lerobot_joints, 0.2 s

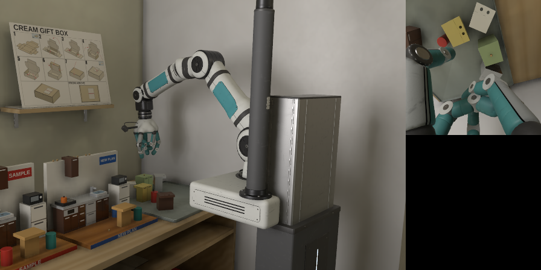R joints 5 39 75 -4 70 65, 683 -67 198, -6 -7 -100, 37 -93 4, 53, tips 0 -55 147, -13 4 121, 14 20 147, -14 19 147, 20 7 93. Torso joints 636. Base. Camera -687 1110 534, 66 -74 -14, -74 -67 3
{"j1.pos": 4.6, "j2.pos": 38.8, "j3.pos": 74.5, "j4.pos": -4.3, "j5.pos": 69.9, "j6.pos": 65.1, "grip.pos": 33, "thumb_x.pos": 0.0, "thumb_y.pos": -55.5, "thumb_z.pos": 146.5, "index_x.pos": -13.3, "index_y.pos": 4.1, "index_z.pos": 121.1, "middle_x.pos": 13.8, "middle_y.pos": 19.5, "middle_z.pos": 146.8, "ring_x.pos": -14.0, "ring_y.pos": 19.3, "ring_z.pos": 146.6, "little_x.pos": 20.1, "little_y.pos": 7.1, "little_z.pos": 92.6, "t1.pos": 636.3, "forward.pos": 0.0, "left.pos": 0.0, "turn_left.pos": 0.0}

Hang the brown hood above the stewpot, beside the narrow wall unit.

{"j1.pos": 7.2, "j2.pos": 41.6, "j3.pos": 72.4, "j4.pos": -4.8, "j5.pos": 69.3, "j6.pos": 80.8, "grip.pos": 34, "thumb_x.pos": 0.0, "thumb_y.pos": -56.1, "thumb_z.pos": 145.9, "index_x.pos": -14.7, "index_y.pos": 4.9, "index_z.pos": 119.4, "middle_x.pos": 13.9, "middle_y.pos": 19.6, "middle_z.pos": 146.7, "ring_x.pos": -13.6, "ring_y.pos": 19.6, "ring_z.pos": 147.3, "little_x.pos": 20.2, "little_y.pos": 6.7, "little_z.pos": 93.8, "t1.pos": 636.3, "forward.pos": 0.1, "left.pos": 0.0, "turn_left.pos": 0.0}
